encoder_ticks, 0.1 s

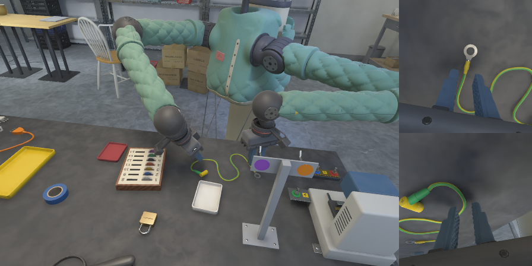R joints 101 -6 -109 75 -44 79 -104, 641 332 30, -50 5 -87, -11 -99 0, 20. L joints -22 91 21 131 90 -89 -71, 518 487 44, 0 1 -100, 92 -39 0, 22. Torso joints 509. Camera 1054 768 560, -56 -59 -58, -74 67 4
3196,1975,808,2903,1552,2944,869,20,1798,3088,2291,3539,3070,1038,1237,22,509

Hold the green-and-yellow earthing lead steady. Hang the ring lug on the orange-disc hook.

3190,1975,805,2906,1547,2937,870,20,1786,3086,2277,3538,3053,1061,1235,22,509
